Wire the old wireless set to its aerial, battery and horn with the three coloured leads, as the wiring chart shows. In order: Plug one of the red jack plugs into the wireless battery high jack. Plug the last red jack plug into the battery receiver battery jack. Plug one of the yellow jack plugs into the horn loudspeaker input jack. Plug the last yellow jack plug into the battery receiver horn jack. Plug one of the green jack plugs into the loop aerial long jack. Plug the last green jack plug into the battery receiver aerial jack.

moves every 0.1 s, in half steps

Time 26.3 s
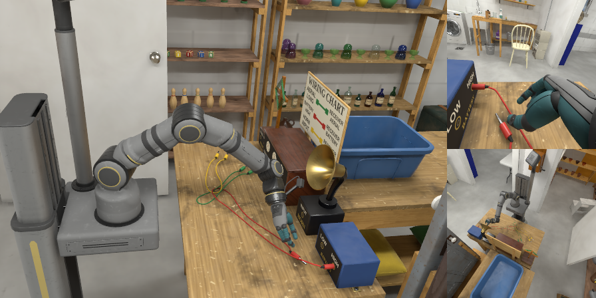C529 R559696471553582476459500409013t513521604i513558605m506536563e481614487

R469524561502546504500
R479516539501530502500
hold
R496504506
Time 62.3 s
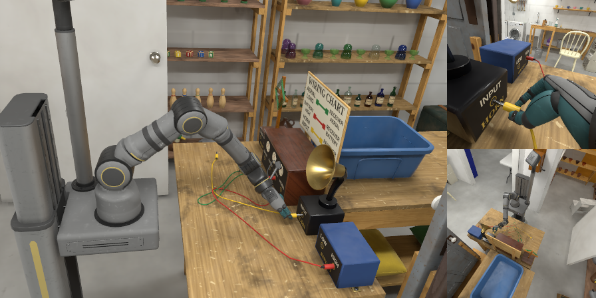C529 R564701506561578510516500401004t513527604i513548605m505538552e480613497

hold
R500498500
Rt501510497
hold
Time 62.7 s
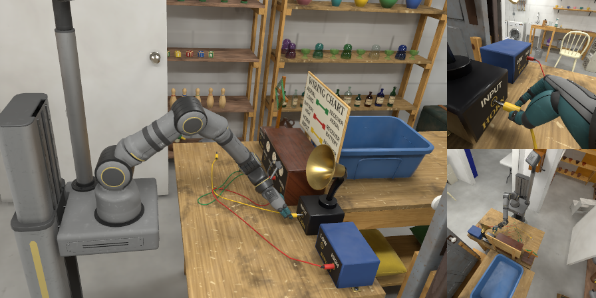C529 R564701506561578510516500401004t513527604i513548605m505538552e480613497

R503500501t502512496i502490496
R508500503
R511502506t502513496i502489496
R514502507t501512496
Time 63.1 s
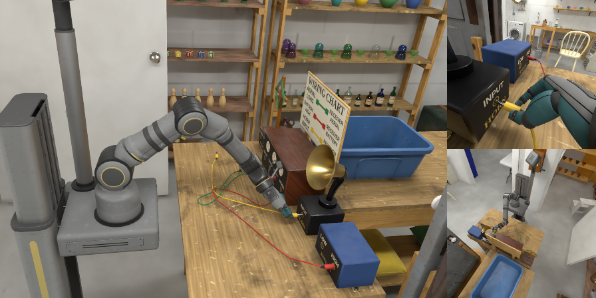C529 R565702507561578510516500401003t514527604i514549605m505538552e481614498

R516502506t502515495i502486495
R518500507t503517493i503483493
R521500509t504519492i504480491
R520502511t504521491i504477489
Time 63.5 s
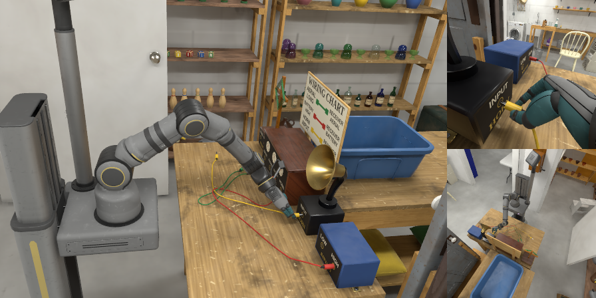C529 R567702507561578510516500401002t512529603i513549605m505538552e482615498

R518504512t504523490i505474487
R521504513t505524489i506473486
R524504516i505473487
R525504518t505523490i506473486
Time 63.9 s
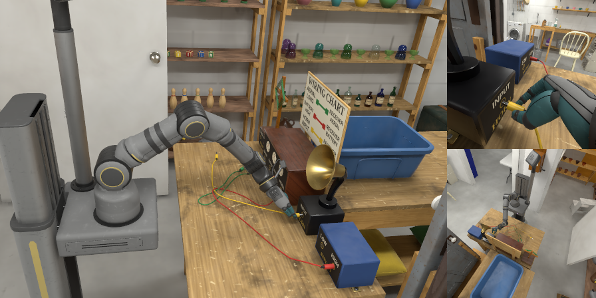C529 R568701508561578509515500401001t510531602i513551606m505538552e482616498

R527504517
R521504513
R520500511t504520491i506470485
R520500511
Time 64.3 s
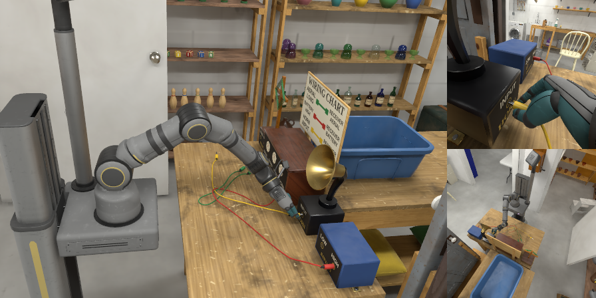C529 R571703509561579509515500401000t510534602i513552606m505538552e484618499

R513496505
R503490497
R497486493
hold
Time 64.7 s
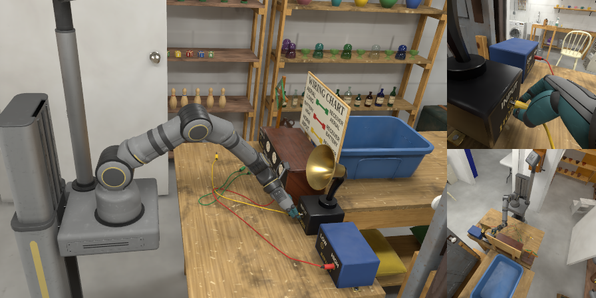C529 R571703508561579510516500401000t510534602i513549605m505538552e484619499

hold
hold
R497488499t504515494i504480491
Rt501505498i501493497
Rt501500500i500501500
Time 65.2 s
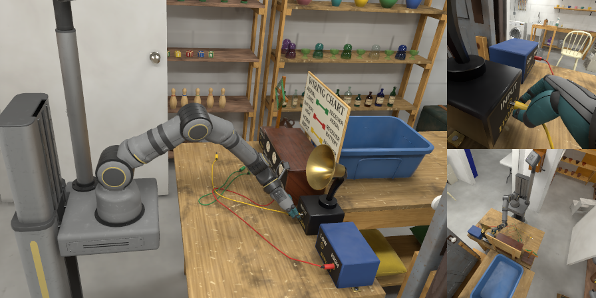C529 R571703508561578510516500401000t510533603i513549605m505538552e484618498

Rt501499500i500501500
Rt501499500i500500499
Rt501500499i500500499
Rt501496499i500503499m500500501
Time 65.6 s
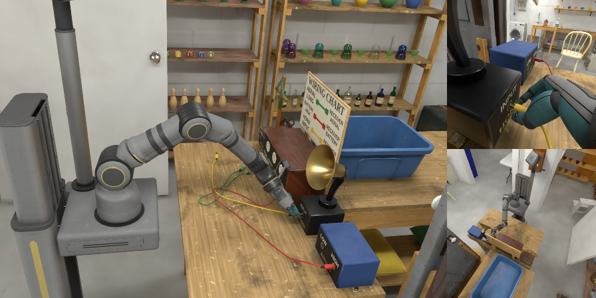C529 R571701508562578510516500401004t510529603i513553606m505538552e483617498

Rt502492500i500505499m500500502
Rt503491502i500505500m500499506
Rt502495502m500499504
Ri500501500m500499506
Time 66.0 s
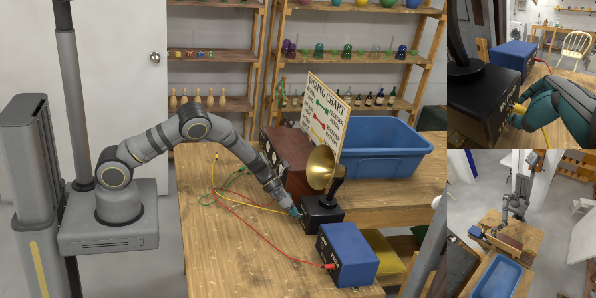C529 R571701508562578510516500401014t512521604i513558605m506537557e483617498

Ri500499500m500500502
Rm500500502
Rm500500502
hold
R492498497
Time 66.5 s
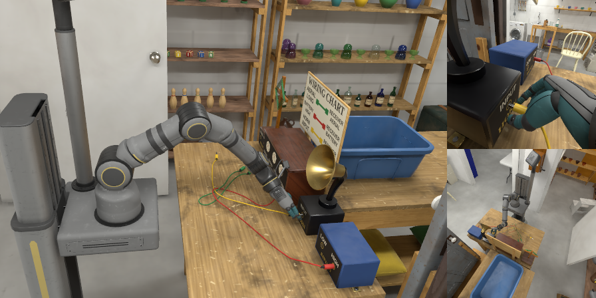C529 R571702508561578510516500401013t512521605i513558605m506536561e483618498

R482498494499500503500m500500502
R473496492
R466498492
R466496492499502503500
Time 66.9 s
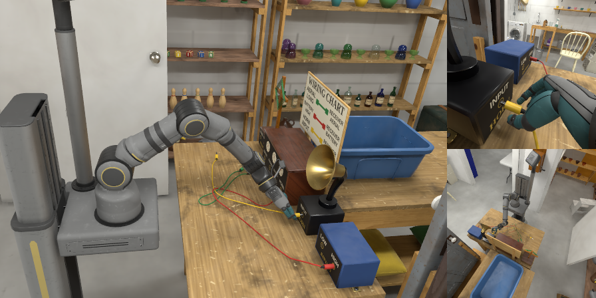C529 R566701507561579510516500401013t512521605i513558605m506536562e481615498

R471498493
R481498495
R490500496501500502500
hold
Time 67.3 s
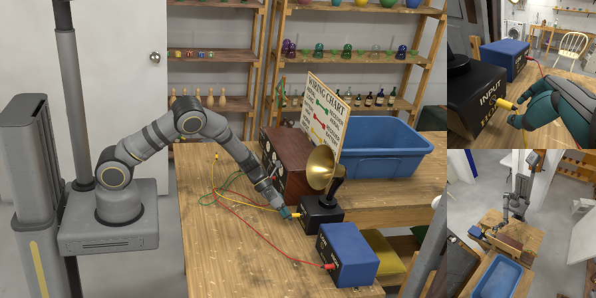C529 R563701506560580509515500401013t512521605i513558605m506536562e480613498

hold
hold
Rt500505500i500496500
hold
R499500498501498502500t500505500i500496500
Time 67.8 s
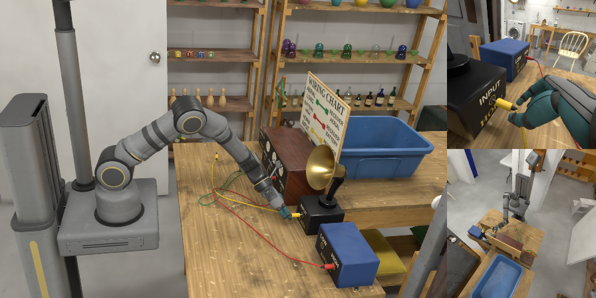C529 R563701506560580509515500401008t512525605i513554605m506536562e480613497

Rt500505500i500496500
Rt500505500i500496500
Rt500505500i500495500
Rt500506500i500495500
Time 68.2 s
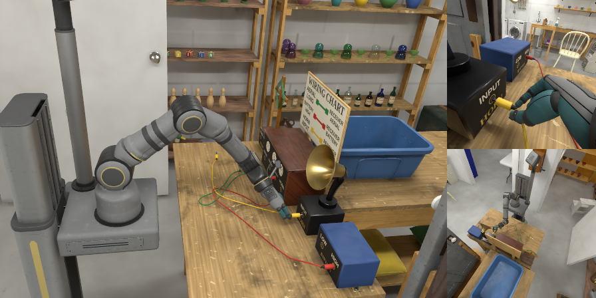C529 R563701506559580510516501401002t512529605i513550605m506536562e480612497

Rt501506499i501495500
Rt500507499i500499500
R504500498t501508499
R509500501t502512496i502489496m500500499
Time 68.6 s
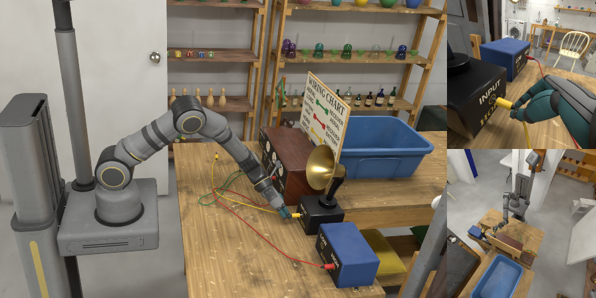C529 R563701507559580510516501401000t512532605i513549606m506536563e480612497

R513500501t503522490i504478490m500500497
R516500502t504530484i506470484
R519500505499500498500i506471485m500500497
R521500509t505528486m500500497
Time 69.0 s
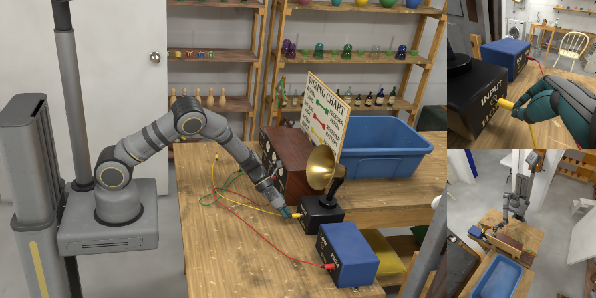C529 R564701507559580509516500401000t511533604i513547606m506536559e480613497

R524500510
R524502511m500500497
R522502512
R522500510m500500497
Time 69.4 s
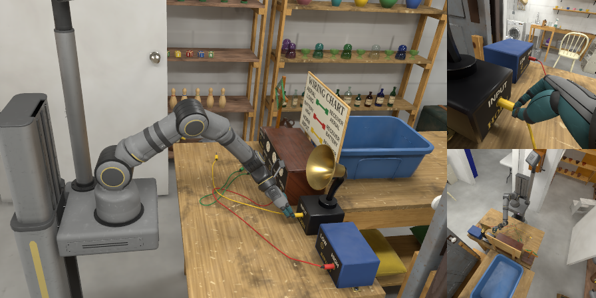C529 R566701507559580509515500401000t510534604i513547606m506537556e481615498

R519500509
R514500507
R509502505t506527486m500501498
R506502504
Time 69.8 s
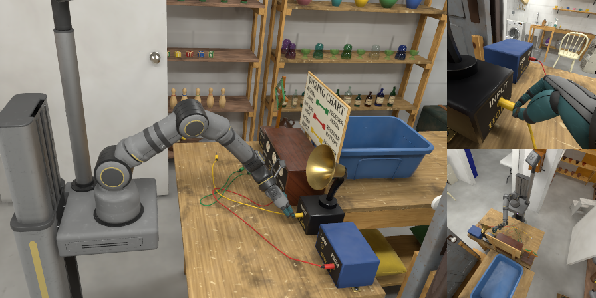C529 R566701507559580509515500401000t510534604i513547606m506537554e482615498

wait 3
Ri506472485
Rt505518491i504480490m500500502
Rt503501498i501497497m500500504
Rt503488500i500509499m500498507
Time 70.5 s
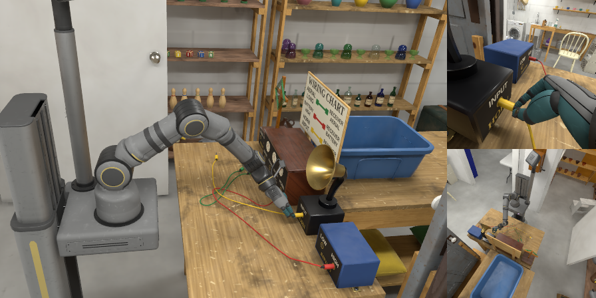C529 R566701507559580509515500401000t510533604i513548605m506537555e482615498

Rt503487501i499510500m499499507
Rt502486501i499511501
Rt500494500i499507500m500500502
Rt500499500i500502500m500500501
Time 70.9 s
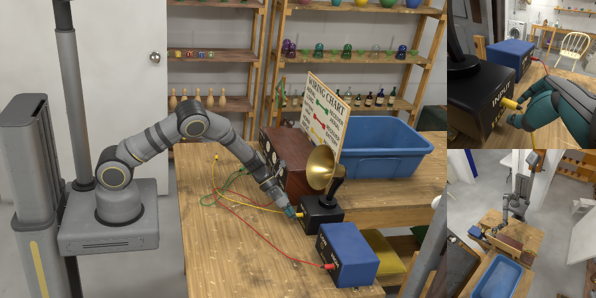C529 R567702508559580510516500401015t513520604i512559605m505536561e482615498

R500498500i500499500
R497494499i500498500
R493486499i500498500
R481474497
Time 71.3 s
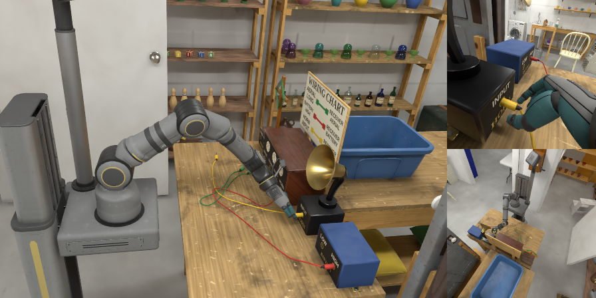C529 R567701508559580510516500401014t513521604i513559605m505536562e481615498

R469462498
R457456511501498502500
R453456533501494502500
R457464568499490503500
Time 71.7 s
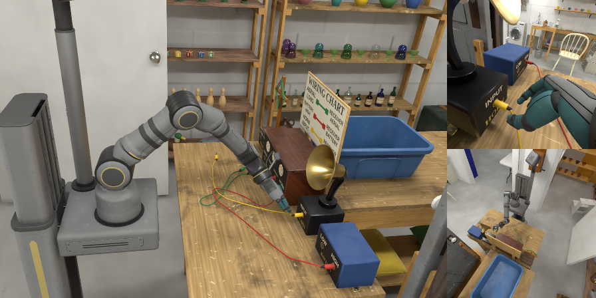C529 R561694510559580511517500402013t513521604i513558605m505536562e476608497

R464476600499486503500
R470490625499482503500
R476502634500480504500e510522539
R480512632500480504500
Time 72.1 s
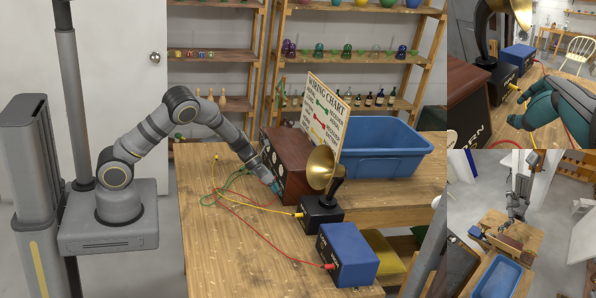C529 R555691529557581516527500404013t513521604i513558605m505536562e475608503

R485522624499480503500
R494530598499482503500
R502536571500484500500
R508540540500488500500
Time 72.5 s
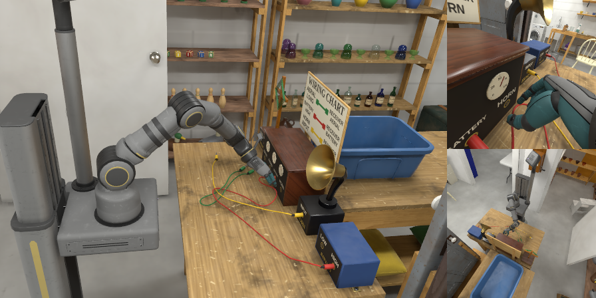C529 R553695546553582520536500407013t513521604i513558605m505536562e478615510

R510542520502492499500
R503542507500494500500
R493542499
R480540493
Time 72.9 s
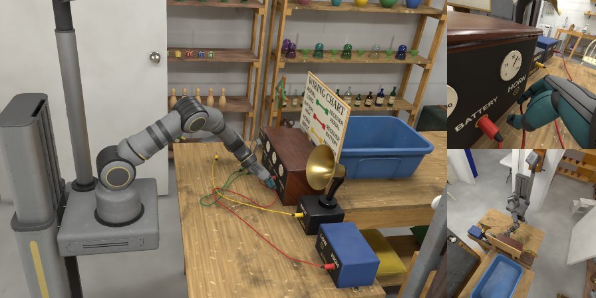C529 R554702550552582523540500408013t513521604i513558605m505536562e480619512

R468538492502498499500
R457532490502496499500
R449524491500494500500
R438512491500490500500
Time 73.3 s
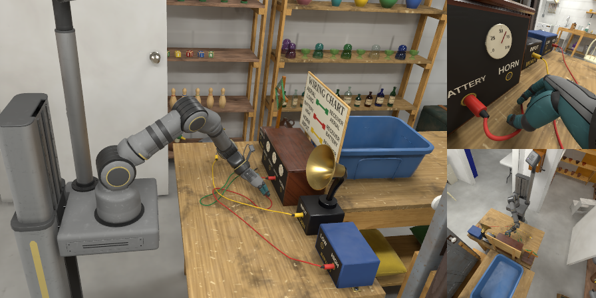C529 R548709549552582524542500409013t513521604i513558605m505536562e479619513

R432506492501488502500
R430498493501484502500t499500500
R435492495501484502500
R450478499500478500500
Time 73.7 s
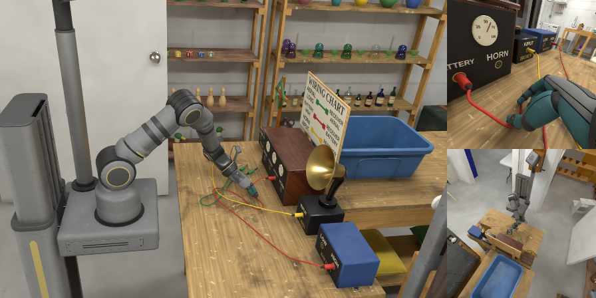C529 R536710548550582529550500413013t514521604i513558605m505536562e475613512

R468464507500474500500t498500500
R487446516498468501500
R497436523498466501500
R501442523500470500500
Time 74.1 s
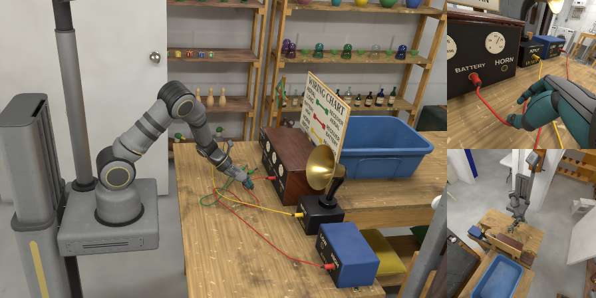C529 R532702551544582536564500423013t513521604i513558605m505536562e470605508

R500454520500478500500
hold
R500488504500494500500t499499500
hold
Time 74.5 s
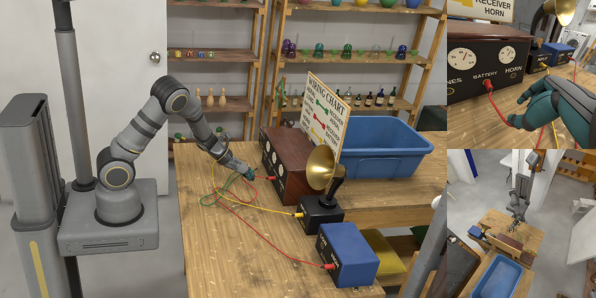C529 R532696554541582540571500429013t512522604i513558605m505536562e466602506

hold
hold
hold
hold
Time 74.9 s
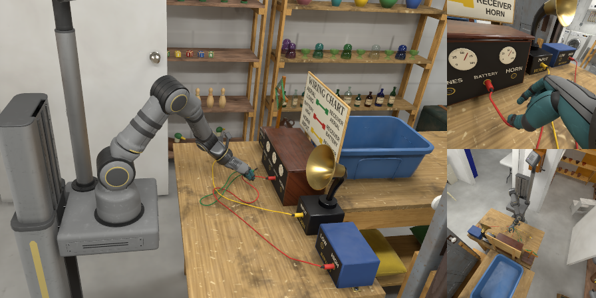C529 R532696554540582540571500430013t512522604i513558605m505536562e466602506

Rt499498500
Rt499498501
hold
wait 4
R504490498500496500500t500499499
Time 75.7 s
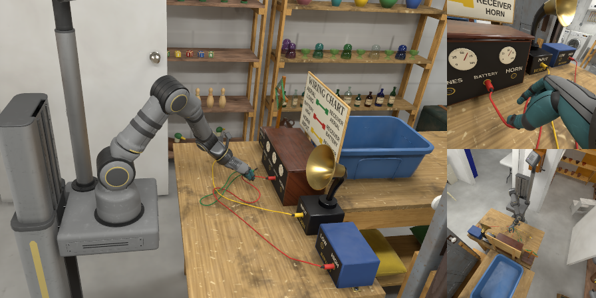C529 R532696554540582540571500430014t512521605i513558605m505536562e466602506

R506480500500492500500
R511462500500484500500
R513452501501480502500
R513452499501480502500t500501500
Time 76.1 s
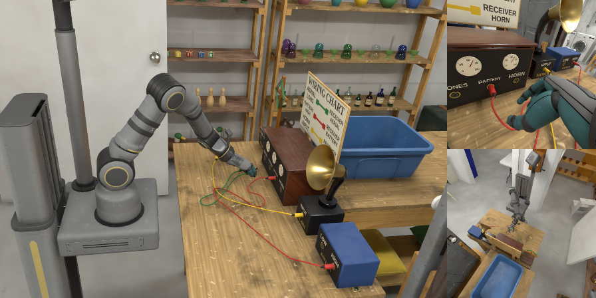C529 R533691554537582543576500435015t512520604i513558605m505536562e463599504

R511464500500484500500
R506478500500490500500
R504490498
hold
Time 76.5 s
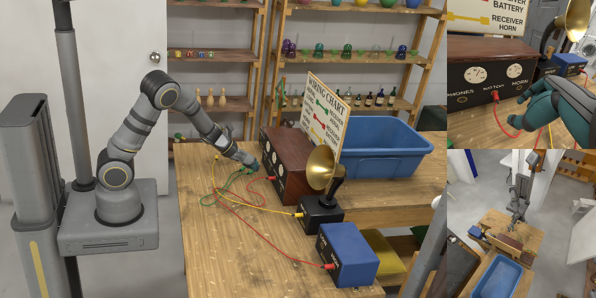C529 R534687554534582546580500441013t513521604i513558605m505536562e460597501

hold
R493498509500494500500
R485498526500488500500
R467498551500478500500
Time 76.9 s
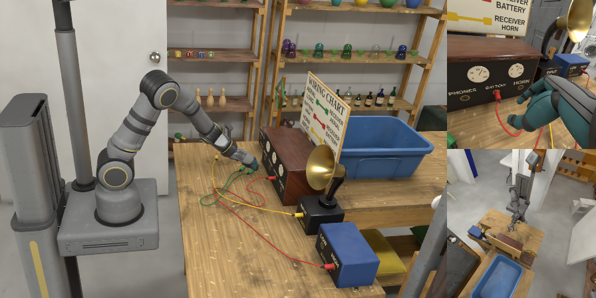C529 R533687556532582547582500443013t513521604i513558605m505536562e460597501

R452500572500470500500
R439506588500464500500
R434510597501460502500
R434516601501458502500e517514521
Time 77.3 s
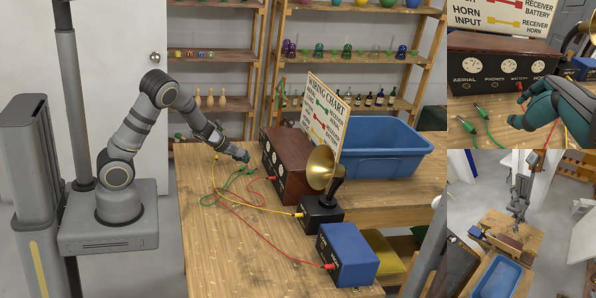C529 R524687570523582552591500460013t513521604i513558605m505536562e460597504

R434520601498458501500
R435526599498458501500
R435532599500458500500
R438536595500460500500
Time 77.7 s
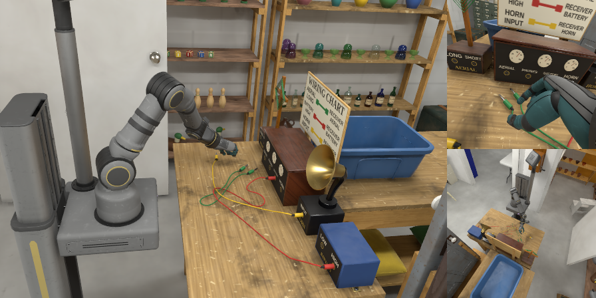C529 R512692587509583555599500483013t513521604i513558605m505536562e464601509

R442538589500462500500
R453532570500470500500
R466524549501478502500
R482512525
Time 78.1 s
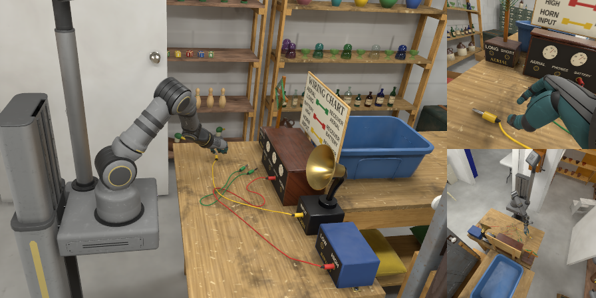C529 R503698600499583555600500502013t513521604i513558605m505536562e467606515

hold
R499500503
hold
hold
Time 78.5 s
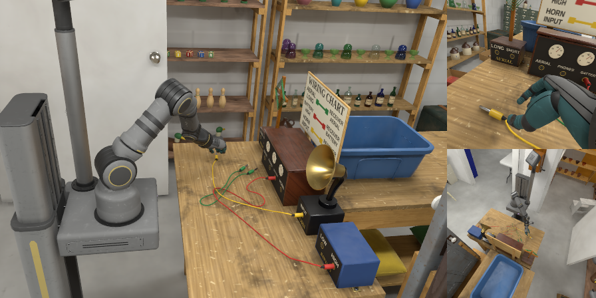C529 R502698602497583555600501504013t513521604i513558605m505536562e468607516

hold
R502504504
R500510511
R501522523
R501532532501502497500
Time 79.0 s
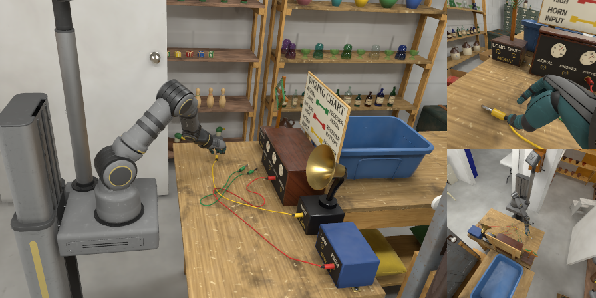C529 R502700604497583555600501504013t513521604i513558605m505536562e469609518

R501540534
R502542530
R502540521
R500534511
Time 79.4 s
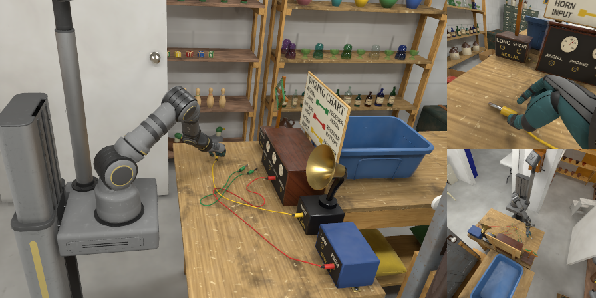C529 R503706609499583555600500503013t513521604i513558605m505536562e471616523

R500526504
R500516500
hold
hold
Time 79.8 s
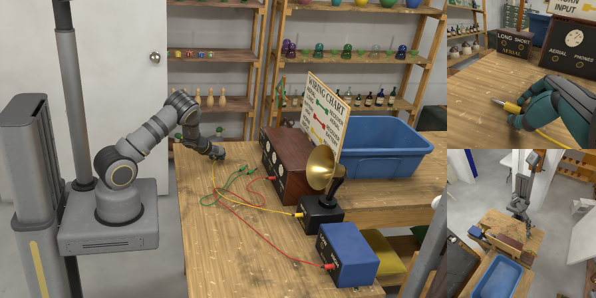C529 R502711610499583556600499503013t513521604i513558605m505536562e472619525

hold
R502502499t500502500i500498500
R502504499t500504500i500495500
hold
R502506499t499504500i500495500
R499508498t499504500i500494500
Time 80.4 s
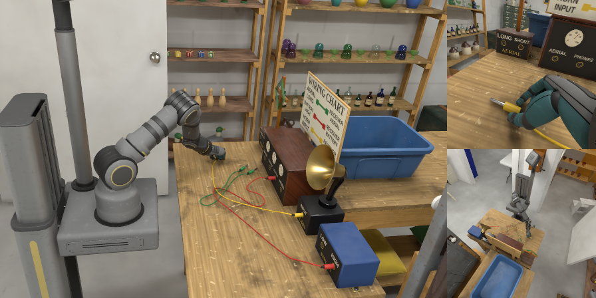C529 R503711610499583556600499503008t514524604i513555606m505536562e472619525

R499508498t499504500
Rt499504500i500493500
R497510499499500503500t499504500i501492499
Rt499504500i501491499
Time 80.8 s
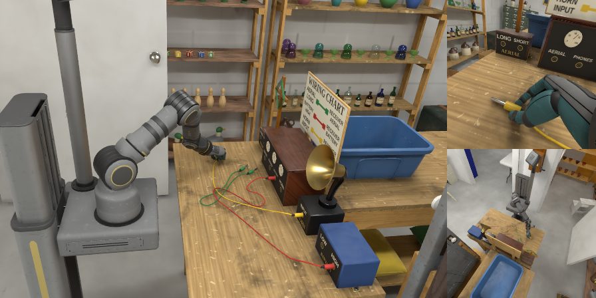C529 R503710610500583556600499503004t513528605i513552607m505536562e473619525

Rt500504498i501491497
Rt500512496i502483494m500500498
Rt501520492i504475489m500500497
R497506499t502523490i504475488
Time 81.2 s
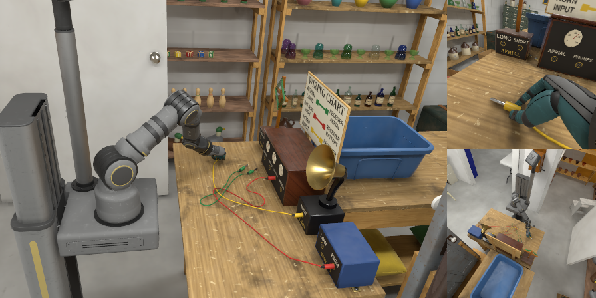C529 R503711610500583556600499503002t513529604i513549606m505536560e472619525

R497498499m500500497
R499480498
R501456497500502500500t502522491m500500497e491474484
R507438491500512500500t502519492i503478490
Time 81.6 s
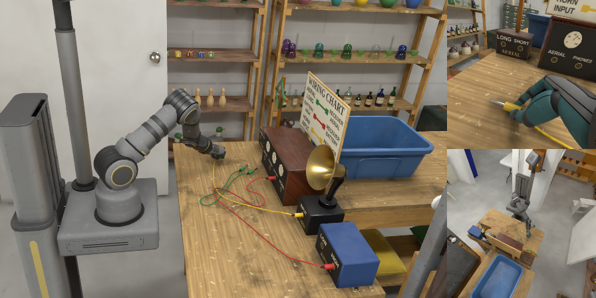C529 R503708610499583556600500503001t513529604i514549606m505536557e472617524

R509438481500524500500t501513496i501485495m500500497
R514448470500540500500t501511497i501488496
R517464458500554500500m500500498
R522474445500566500500t502514495i503485494m500501498
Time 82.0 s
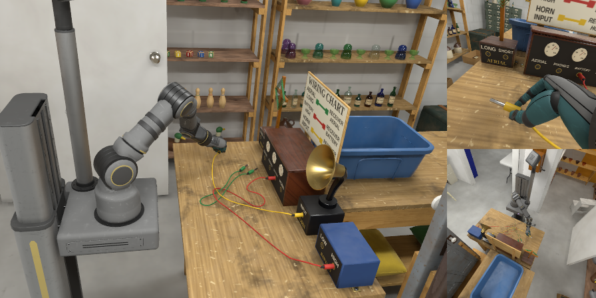C529 R505699606510583555599499483002t513528605i513549606m505537555e468612522

R531480429500570500500t502517494i503483493
R540482414500572500500t503519493i503481492
R549482399498572501500t503521491i503480491
R557484387498572501500t503523490i504478490
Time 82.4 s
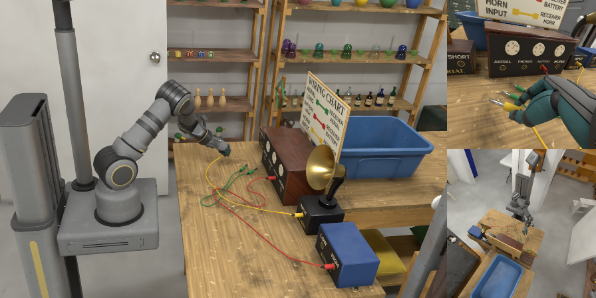C529 R512696592531583547584500445002t513528605i515549606m505537553e467610522

R563488376498570501500t503524490i503476489
R567494370500568500500
R568498367500566500500
R567504366500562500500
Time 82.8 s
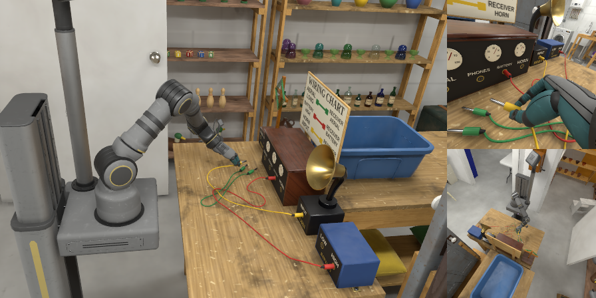C529 R523695571546583531556500417002t513529604i513549606m505537553e468609518

R569508365500558500500
R570514371500552500500t503521492i504480491
R569520384498546501500t502514495i502486495
R566524409498538501500t502511496i502489496
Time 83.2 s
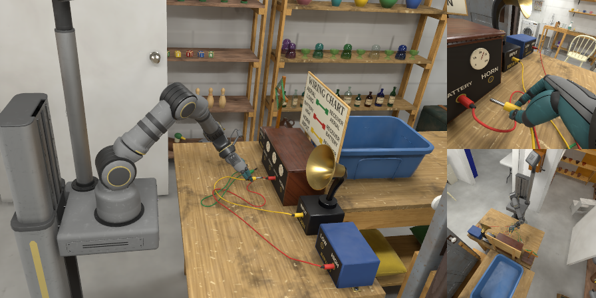C529 R535697549553583516527501404002t513529605i513549606m505537553e472610513

R564524441498526501500
R557520470500514500500t502512496
R543514489t502513496i502487496
R527508497t502515495i503485495
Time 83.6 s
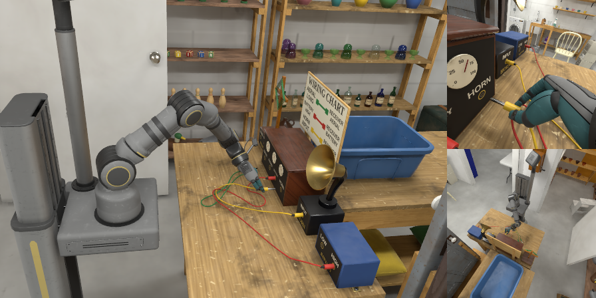C529 R544700541554583509516500401002t514528604i513549606m505537553e477615512

Rt501512496i502488496
hold
hold
hold
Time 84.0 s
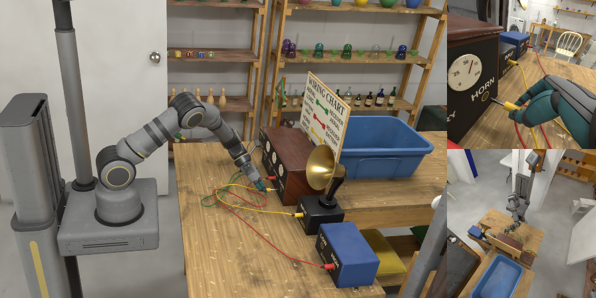C529 R546701541555583509516500401002t514528604i514549606m505537553e478616513

R504500500500506500500
R510500502500510500500
R512502504500510500500
R513500501
